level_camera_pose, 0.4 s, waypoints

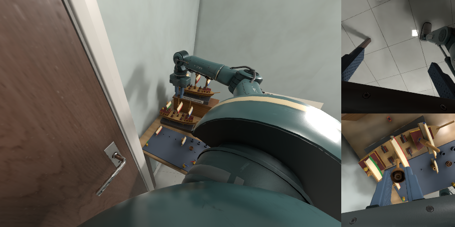R 51 371 588, 0 100 0, 78 0 -63, 22. L -315 546 -375, 0 100 -2, 66 1 75, 110. Base. Head -49 41. Camera 622, 0 66 75, 100 0 0
R513593397500600500578500437022 L421637156500600498566501575110 B500500500 E500500

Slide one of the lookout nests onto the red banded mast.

R513597397500600500578500437018
